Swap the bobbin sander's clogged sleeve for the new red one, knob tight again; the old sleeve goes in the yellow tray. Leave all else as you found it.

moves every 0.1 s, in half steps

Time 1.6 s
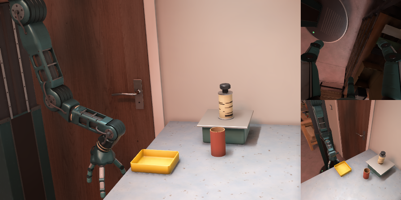C516 R440694631500600500584500446148t500416653i573542653m427542653e402610650

hold
R502498508498502498500t500506500i495497500m505497500
R507494520496508494500t500512500i490494500m510494500
R512486541493516488500i490494500m510494500
R517472559491522483500t500509500i491495500m509495500
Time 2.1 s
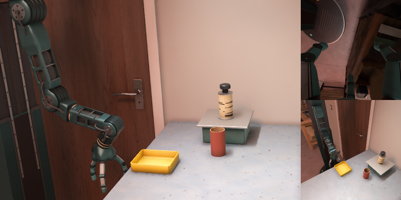C516 R442692636505600496580493440128t500427653i563536653m437536653e398611652

R520454573491528481500t500506500i491495500m509495500
R526436578495532482500t500505500i491495500m509495500
R530426576497534484500t500505500i491495500m509495500
R536422572501536488500t500507500i491495500m509495500
R546420565501536490500t500508500i491495500m510495500
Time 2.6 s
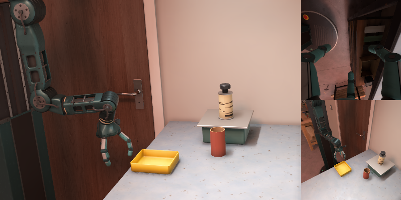C516 R450675655516598488557481420103t500437653i550529653m450529653e386612659

R555420559502536494500t500508500i490494500m510494500
R563422554502536496500t500508500i490494500m510494500
R567424550504536498500t500508500i490494500m510494500
R574424546504536498500t500508500i490494500m510494500
R578428542502536500500t500508500i495497500m505497500
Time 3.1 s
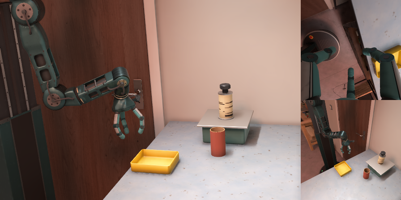C516 R467655668514598484529481406072t500449653i536521653m464521653e398611659

R582430539502534502500t500511500i496497500m504498500
R584432537502534502500t500512500
R584432537502534502500t500505499i490494498m510494498
R586434535502536502500t500518495i475485490m525485490
R586434535500534502500t500505499i495497499m505497499
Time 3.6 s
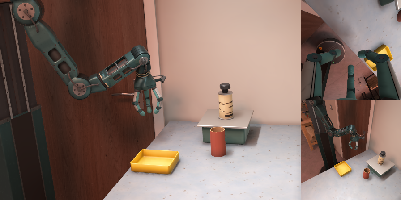C516 R489638677507598482499482402036t500467651i520511649m480511649e422604663

R588434533500534502500t500500501i508504502m493504502
R586434533500534502500
R588436533498534502500
R588436535498534502500m496502500
R586434535498534502500
